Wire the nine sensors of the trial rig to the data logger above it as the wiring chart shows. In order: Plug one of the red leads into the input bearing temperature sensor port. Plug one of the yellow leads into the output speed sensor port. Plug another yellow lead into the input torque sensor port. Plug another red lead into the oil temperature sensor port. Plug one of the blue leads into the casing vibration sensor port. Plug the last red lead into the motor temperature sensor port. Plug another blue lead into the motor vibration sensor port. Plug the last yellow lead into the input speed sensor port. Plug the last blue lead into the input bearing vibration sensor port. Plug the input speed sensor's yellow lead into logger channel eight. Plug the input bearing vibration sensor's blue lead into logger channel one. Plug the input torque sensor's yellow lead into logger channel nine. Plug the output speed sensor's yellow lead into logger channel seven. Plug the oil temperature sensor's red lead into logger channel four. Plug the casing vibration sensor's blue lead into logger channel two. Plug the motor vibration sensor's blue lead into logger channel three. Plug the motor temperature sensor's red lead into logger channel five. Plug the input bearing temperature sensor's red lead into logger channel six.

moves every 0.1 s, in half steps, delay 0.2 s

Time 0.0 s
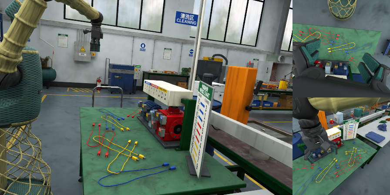C510 R406496631501600500490501600112e369430517

hold
B503500506
B510500521
R502502504 B517501538
R505504506 B522501550
B524501551
B521501544
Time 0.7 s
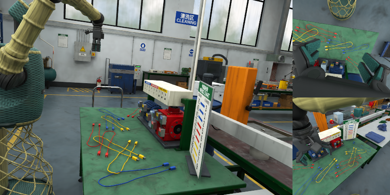C510 R407496645501600500480500598112e382430528

B514500529
hold
R496496495
hold
hold
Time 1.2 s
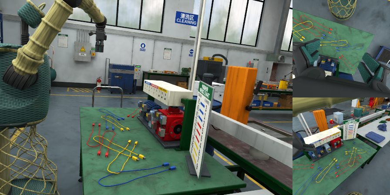C510 R407496657501600499471501596112e393430538

hold
hold
hold
R503508488500500500460
R507522474500502500460
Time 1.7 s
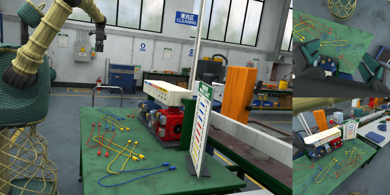C510 R407496656501600500472501596112e393430538

R513538449500508500460
R519552429500514500460e504508436
R523566411499520498462e504512422
R527576400501526497500e498512414
R525578396501532497500e492510415
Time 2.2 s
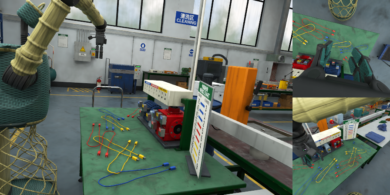C510 R413510638501600500484501599036e394432524

R524578395499534498500e486510420
R525580396499536498500e484510426
R527578396499540498500e482512431
R527578396499542498500e480510436
R527578396498544496500e478510442
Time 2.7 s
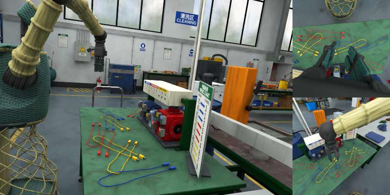C510 R419530613503600500514500599035e391435502

R527578396496544497500e479510448
R527578396496546497500e479510452
R527578396496546497500e479510457
R527578396496546497500e481508465
R527578396496546497500e485508469
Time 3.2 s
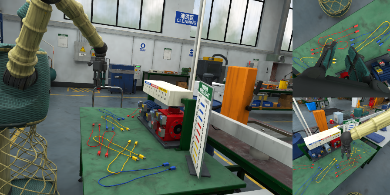C510 R428554581503600497557500582035e386439487

R527578396496546495500e488508475
R527578396496546495500e492508479
R529578395496544497500e498508483
R529578395495542498500e505510487
R529578395495542498500e508514489
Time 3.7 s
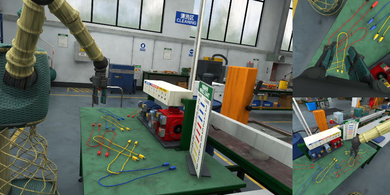C510 R434574556503600495584500555035e384442478

R529578395495540498500e513516489
R529578395496536495500e520518490
R529580395496532495500e526522490
R527584400495530498500e534528492
R521584421496524500500e545534500
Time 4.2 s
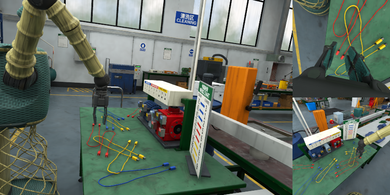C510 R442596528502600492598500522035e389449473

R518580445497518499500e552532510
R511560472496510497500e546522517
R505538491496504497500e534514519
R502516499e518506514
Re506500508
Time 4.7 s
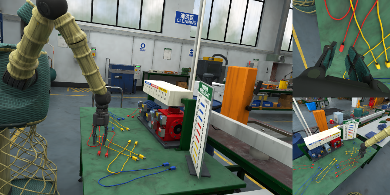C510 R445615515500599490600500507035e400457473

hold
R501500502500500500500
hold
R500508509
R500518513
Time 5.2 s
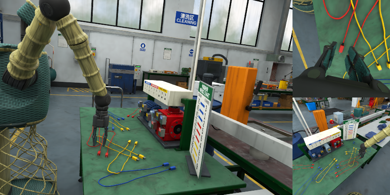C510 R445615515501599490600500507035e401457474

R501530515500498500500
R502538513e536522518
R501536506e531522514
R499530503e525518510
R499520503
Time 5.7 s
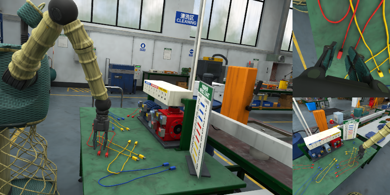C510 R446624518500599490600500508035e409461480

R500512500
R500506500
hold
hold
R500498500500500500464
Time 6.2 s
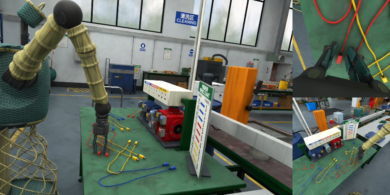C510 R446627518501599490600500508035e412463481

R500500500
hold
hold
hold
hold
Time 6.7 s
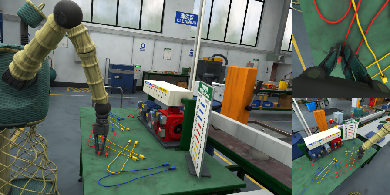C510 R446627518501599490600500508013e412463481

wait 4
R499498503
hold
hold
hold
R500486500
R502468504500498500500
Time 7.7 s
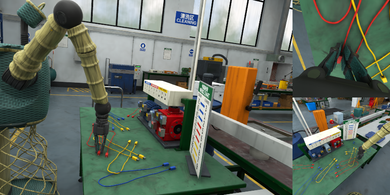C510 R446627518501599490600500508013e412463481

R511446517500486500500e465478484
R525432537500470500500e465480484
R546442567500452500500e494494501
R564464591500436500500e528512520
R572482603500426500500e547526528
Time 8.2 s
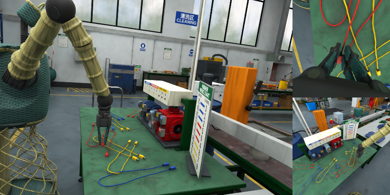C510 R451613526503599490596500529013e405458479

R574488606500418500500e552534528
R571488605502414499500e551540526
R571490605502412499500e551542526
R574492606504412498500e552544528
R576492605504414498500e551548531
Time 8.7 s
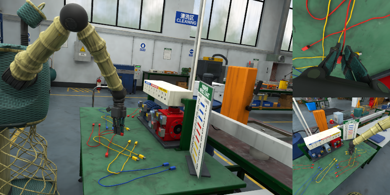C510 R472609557509599495541501591013e419467488

R578492605502420499500e551550535
R576494601502428499500e551552542
R575502586502442499500e549550541
R572508565504458498500e542546535
R555510540504476498500e528534526
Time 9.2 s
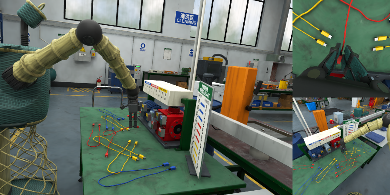C510 R491608581509600501481501598013e433480499

R536510518501490497500e516522514
R516506506e507512505
Re503504501
hold
R500500500
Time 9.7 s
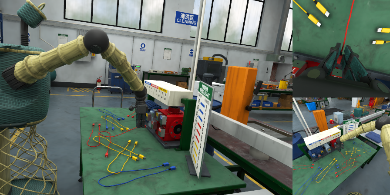C510 R499610587510599503470500595013e437486503

hold
R504500503
R507498505
R508498507
R508500507500498500500
R508500507
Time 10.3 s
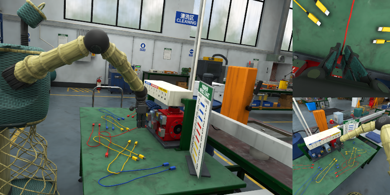C510 R500610587510599503470500595013e438486504

R508500507
R509500509
R507500510
R506498508
R508498507
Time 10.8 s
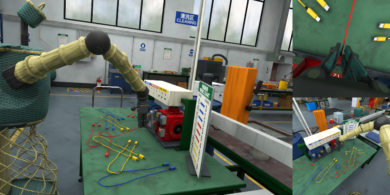C510 R503610590510599503469500595013e439487506

R510500506
R510500506
R508500507
R508498507
R510498506
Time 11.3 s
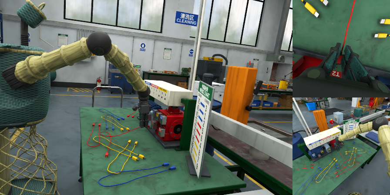C510 R505610591510599503469500595013e440488508

R511498504
R511500504
R511500504
R513498505
R513498505
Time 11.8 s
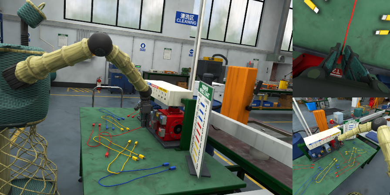C510 R508610592509600503469500595013e441489510

R513498505
R515498504
R515500504
Re503508496
R508498503
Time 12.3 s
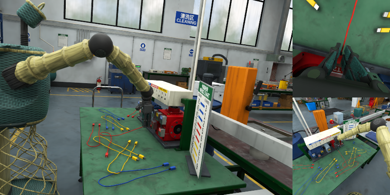C510 R510610593509600503469500595013e442490511

hold
R501500502
hold
hold
hold
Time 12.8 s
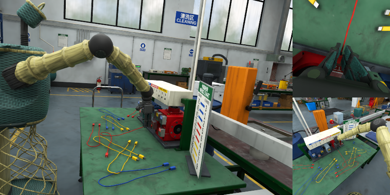C510 R510610593510599503470500595013e442490511

hold
hold
R498498501
R496498500
hold
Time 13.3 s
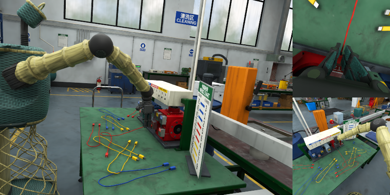C510 R510610593510599503470500595013e442490511

hold
R498498501
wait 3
R498498501500500500523
hold
hold
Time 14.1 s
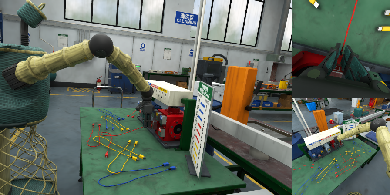C510 R510610593510599503469500595013e442490511

hold
R496496497
R487484495
R474470484500504500500
R466460457500514500500
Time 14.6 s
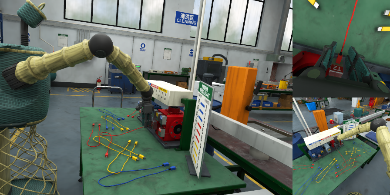C510 R509609592510599503470500595036e441489509

R464464422500526500500e459464433
R472484389501538502500e457476421
R484506367499548503500e459486420
R491516362498554501500e461490425
R492518361498558501500e462494432
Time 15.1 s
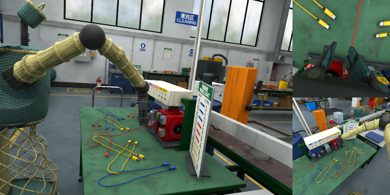C510 R502603569510599501497499600036e430481492

R492518361498560501500e462496436
R492522361498560501500e461500439
R492524361498556501500e462504441
R493532372498548501500e470510448
R494546396498538501500e485518465
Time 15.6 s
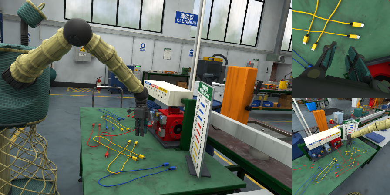C510 R500608532509599496548499588036e420480474

R496554428498528501500e500522482
R499548465498514501500e510520497
R499530489498506501500e512512505
R500514500
hold
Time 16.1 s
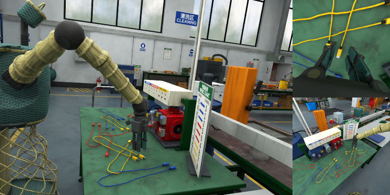C510 R499620516507600494566500575036e419485468

hold
R498512501499496498500
R498526501500494500500
R498528501500496500500
R498522501
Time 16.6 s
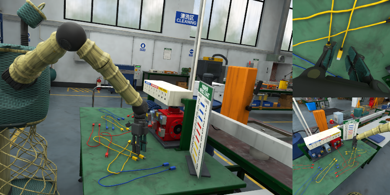C510 R499623516507600494565500576036e421487469

R498510501
hold
R498498501
R498500501500500500464
hold
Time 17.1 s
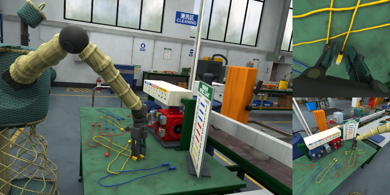C510 R499626516508600494564500577036e422488470

hold
hold
hold
hold
hold
hold
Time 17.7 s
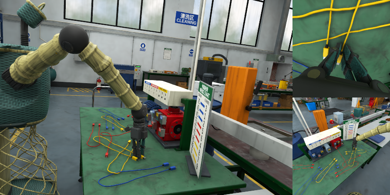C510 R499627516508600494564500577013e422488470

R500484500e493498490
R500464504500498500500e485490487
R501438520500486500500e480478490
R500418540500472500500e478468495
R502412572500456500500e487468511
R503420603498444501500e502474526
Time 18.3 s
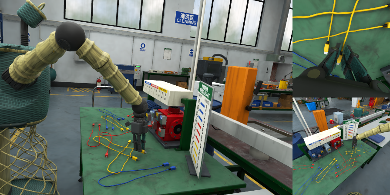C510 R499612522509600495552500585013e418483468

R502430619498436501500e515482535
R503436625500432500500e518486538
R505438624502432499500e522490540
R510442622502436499500e527494547
R525456610502448499500e534502552
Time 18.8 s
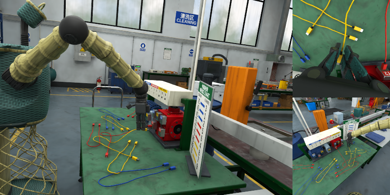C510 R500595551510599499499501600013e421478478

R535474590503464501500e537510553
R538492555503480501500e530516539
R532504524502492499500e519516522
R517506507
hold
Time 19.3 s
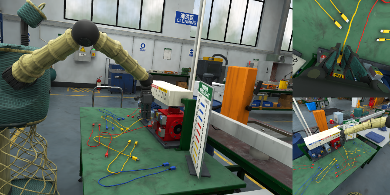C510 R508589571509600503470500595013e429480490

hold
hold
hold
R504500503
R505500506
